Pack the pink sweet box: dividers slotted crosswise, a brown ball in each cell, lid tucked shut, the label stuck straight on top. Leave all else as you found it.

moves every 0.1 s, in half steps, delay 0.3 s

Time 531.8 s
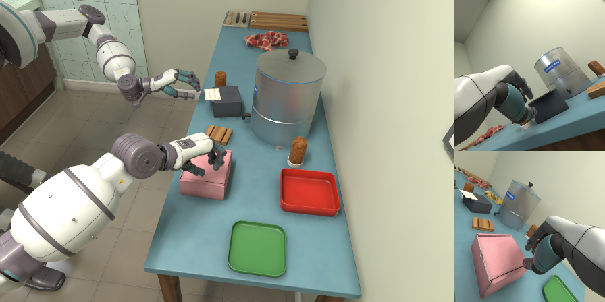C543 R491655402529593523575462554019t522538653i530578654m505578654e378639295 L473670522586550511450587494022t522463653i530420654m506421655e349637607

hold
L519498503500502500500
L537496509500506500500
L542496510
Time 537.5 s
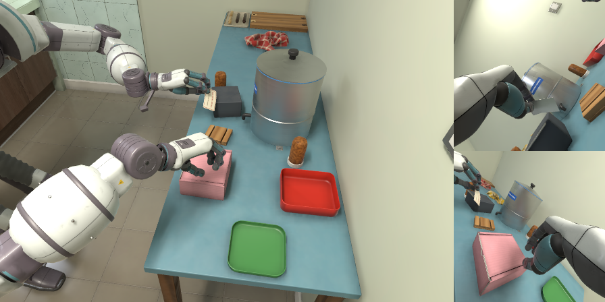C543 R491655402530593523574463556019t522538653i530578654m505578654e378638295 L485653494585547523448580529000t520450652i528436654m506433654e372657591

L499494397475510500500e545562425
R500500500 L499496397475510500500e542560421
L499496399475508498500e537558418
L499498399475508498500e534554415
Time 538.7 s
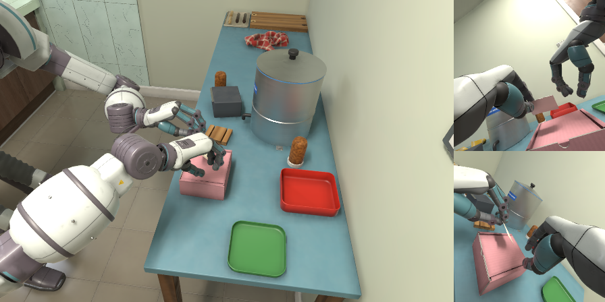C543 R491655402530593523574463556019t522538653i530578654m505578654e378638295 L485651431586549482450587496000t520450652i528436654m506433654e393690544

hold
hold
hold
R500502506496502507500t500503500i500497500m500497500 L501506498507500496500
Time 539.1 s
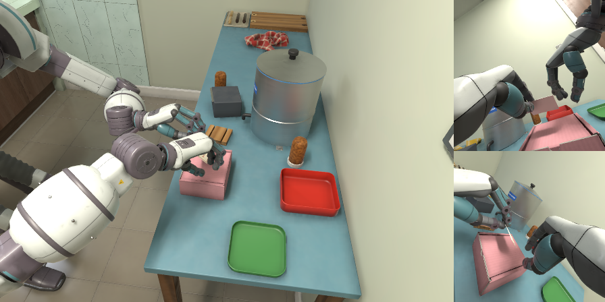C543 R491655402530593523574463556020t522538653i530578654m505578654e378638295 L484651430585548480450587495000t520450652i528436654m506433654e393690543

R497506513489504515500t500502500i500499500m501500500e531480517 L502514493516500492500
R497510521485506522500t500505499i500497499m501499500 L506522490524500488500t505479492i500515493
R498510525482508527500t500501500i500498500m500498500 L507524488528502487500
R497512528479510530500t500501500i500499500m500499500 L507526486530502486500e507486511
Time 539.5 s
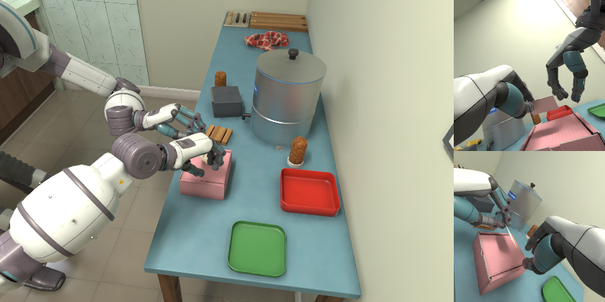C543 R491655402528594522575465556019t522538653i530578654m505577654e379638295 L484652429586548481451587497000t520450652i528436654m506433654e393690544

R498512525479510530500t500503499i500498499m500499499 L507526488527502485500e507484513
R496512526481508530500t500500501i500500501m500499500 L504524491522502488500
R498512523480508528500t500501500i500499500 L500524494516502492500
R499510519485508520500t500503499i500498500m500498500 L499520494509502496500
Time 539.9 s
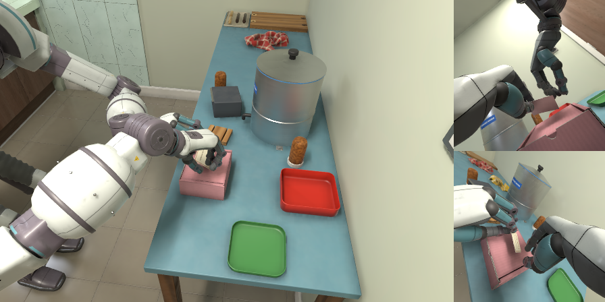C543 R490658406511599509583486554014t522541653i530575654m506575654e390633302 L486656427590542490460590515000t520450652i528436654m506433654e394688545

R498508515489506515500t500499500i500499500m500501500 L497522497
R500516515494502508500i500501500m500500501 L496520499
R502524516 L494520500
R501526512i500501500 L496514499
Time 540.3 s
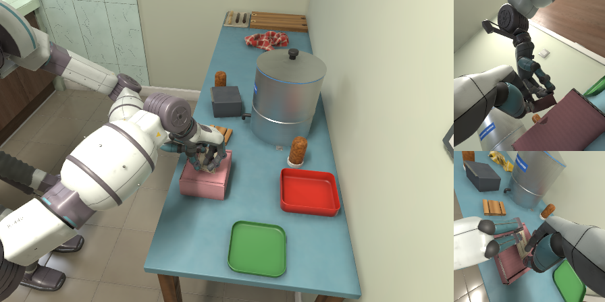C543 R489661411491600496586510549011t522543653i530574654m506574654e401628312 L486661426593537494466590526000t520450652i528436654m506433654e394687546

R500522506
R500518502
R500518500
Ri500504501
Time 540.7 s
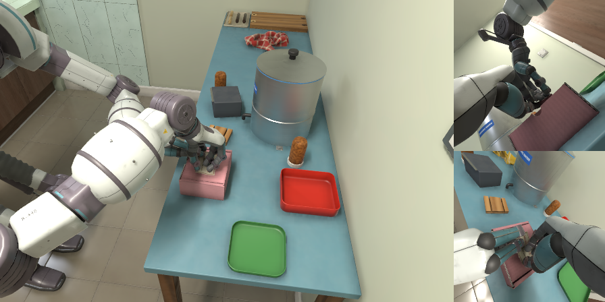C543 R488665413488599493586514548013t522541653i530574654m506575655e403629316 L485665426593537494466590527000t520450652i528436654m506433654e392689546

Ri500505502m500501500
Ri500507502m500502500
Ri500508503m500503501
Ri500509503 Lt504484494i501512495m500506497
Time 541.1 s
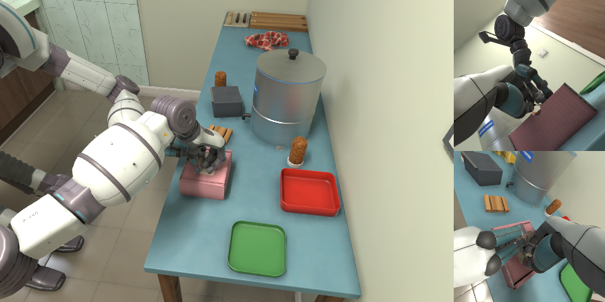C543 R489667414488599493587514548010t521541653i530570653m506573654e403630316 L485665426593537494466590527000t520450652i528436654m506433654e392689546

R500512502i500510503 L502498500496500501500t501495498i501504498m500502499
R500512502m499503501 L503498497490500502500t500501500i500499500m500499500
Ri501511503 L503496497486500502500e499506490
Ri501512503 L503494495482500503500t500501500i499499500m500499500
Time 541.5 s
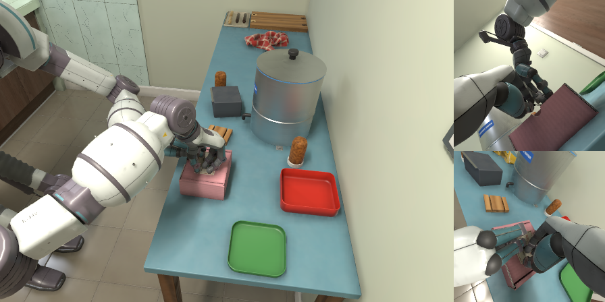C543 R488667413488599493587514548010t521541653i529570653m506574654e403630316 L485665426593537494466590526000t520450652i528436654m505433654e392689546

Ri501513504m500503502 L505494495480500503500i499499500m500499500
Ri501514504 L503496495480500503500t501502500i499497500m500497500
Ri501515504m500503502 L503498497486500503500t502506500i500491500m501493499
L504500499492500502500t503508500i501491500m501492499
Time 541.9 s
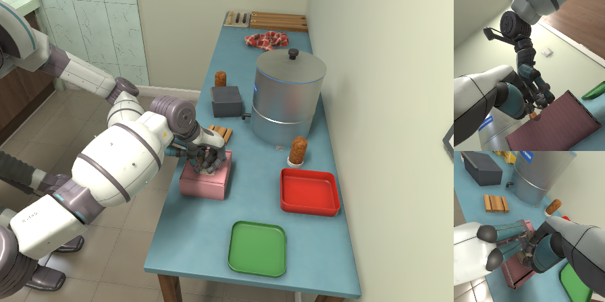C543 R488667413488599493587514548011t521541653i529570653m505574654e403630316 L486663425592537489465592516000t519453653i528434654m505431654e391690544

Ri501516503 Lt503510501i502493501m500495500
L500504500t504509501m500499501
Ri501517504 L496504507t505508502
Ri501517504 L494504516t506507501i501500500e494494518
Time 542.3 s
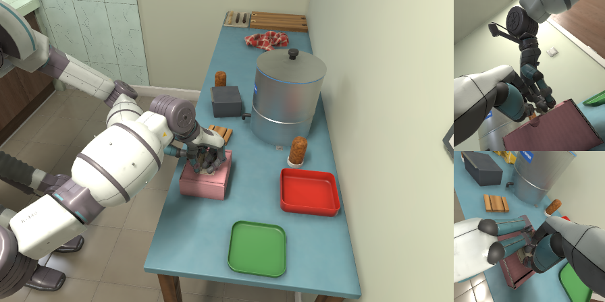C543 R488667413488599493587514548011t521541653i530571654m506575654e403630316 L486662424592538486463593508012t519457652i528426654m506423654e390693542

Ri501517504 L491502521t505504501e491492523
Ri501518504m500502501 L489500523e490494525
L490502525t502499500e488494524
L490502525t500498500e488494526
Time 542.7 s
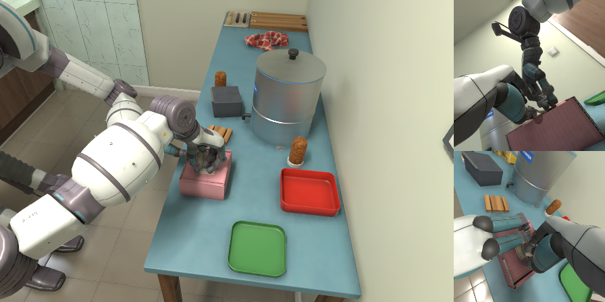C543 R488667414488599493586514548012t522541653i530572654m506575655e403630316 L485663427592538486463593508022t522466653i530424655m506424655e389692544

L490502525t499497500e488494526
Rm501500500 L491502523t497497500e488494524
L496502516t497496500
Ri500513502m500498499
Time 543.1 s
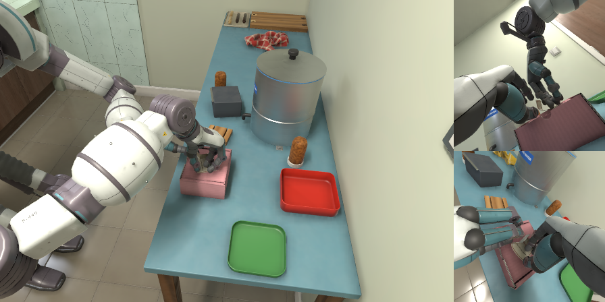C543 R488666414488599494586513549015t522541653i530576655m506577655e403630316 L483662432592537486463593508021t526465654i530424655m506424655e387691549

Ri500512502
Ri500511502
hold
Ri500510502
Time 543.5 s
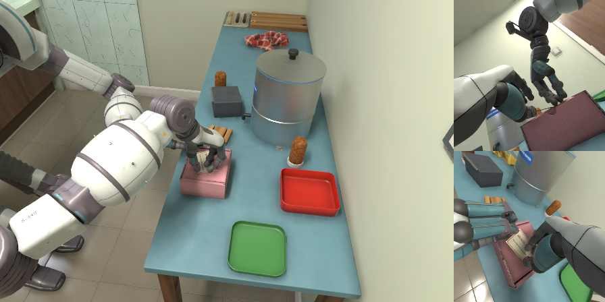C543 R488666414489599494586513549015t522541653i530577655m506576655e403630316 L482663434592538486463593508017t522461654i530424655m506424655e385690552

L504502501
Ri500509502 L506504500
hold
hold
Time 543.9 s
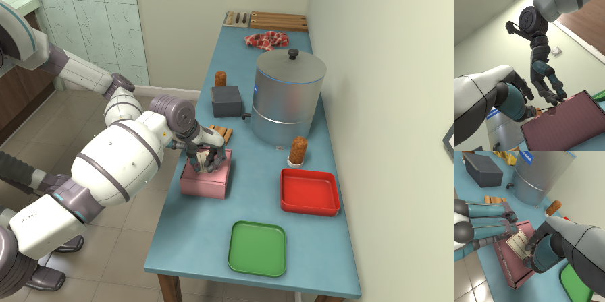C543 R488666414489599494586513549015t522541653i530577655m506575655e403630316 L482662434592538486463593508017t522461654i530424655m506424655e385690552

Ri500508501
hold
Ri499507501 L502502500499500504500
L498502500495500514500
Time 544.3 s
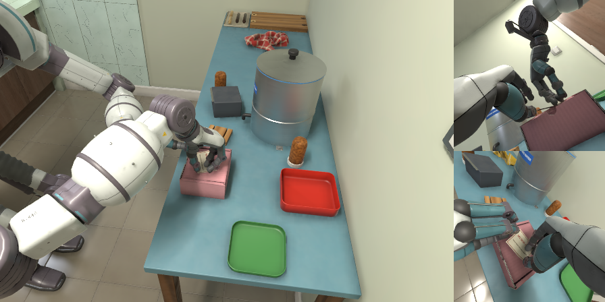C543 R488666414489599494586513549014t522541653i530577655m506575655e403630316 L482663434592538486463593508017t522461654i530424655m506424655e385690552

L495502503493500522500
Ri500506502 L493502504492500527500
L492502500492500527500e514490498
L488504493495500520500
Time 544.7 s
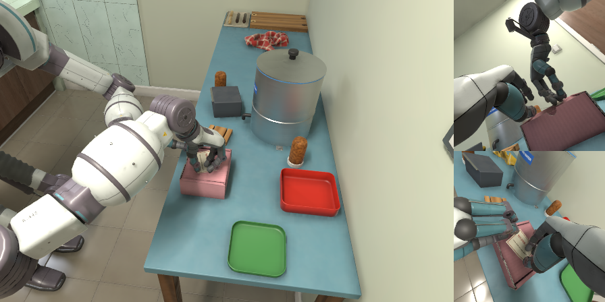C543 R488667414488599494586513549014t522541653i530577654m506575655e403630316 L482663434589543485457590506017t522461654i530424655m506424655e385690552

Ri500505502 L486506485499500513500
L486510479500500506500
Ri500505502 L494508477
L502508475
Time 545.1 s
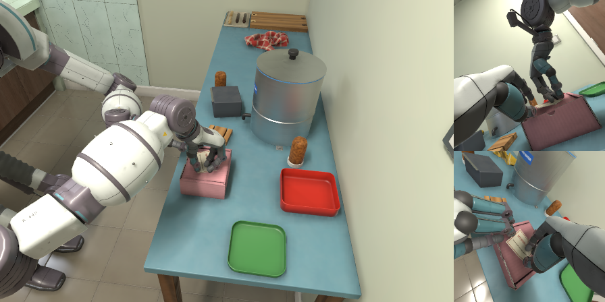C543 R488667414489599494586513549014t522541653i530576655m506575655e403630316 L478664433580557483443582502017t522461654i530424655m506424655e388690550

Ri500505502 L505504480t499500500
hold
Ri500504501
Lt500502500
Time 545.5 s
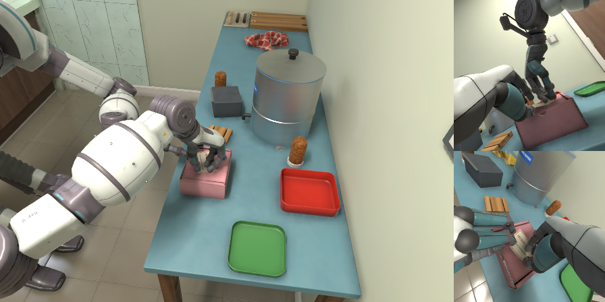C543 R489666414489599494587513548014t522541653i530576655m506575655e403630316 L477665429580557483442581502015t522459653i530424655m506424655e388692545

hold
L506504500
L511504501
L513502503t500503500
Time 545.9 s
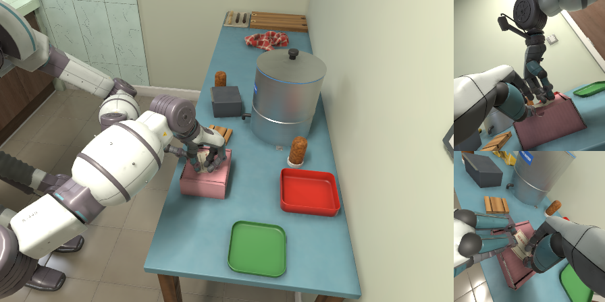C543 R489666414489599494587513548014t522541653i530575655m506575655e403630316 L477665428580557483442581502015t521459653i530424655m506424655e388692545

L514502505e506492507
Ri500504500 L512502505
L512502505
Ri500503500 L510502506
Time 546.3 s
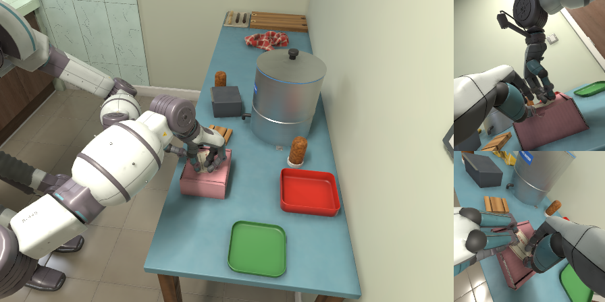C543 R489666414489599494587513548014t522541653i530575655m506575655e403630316 L479665429580557483442581502016t522460653i530424655m506424655e389691546

Ri500503501
hold
Ri500502501
Lt499500501
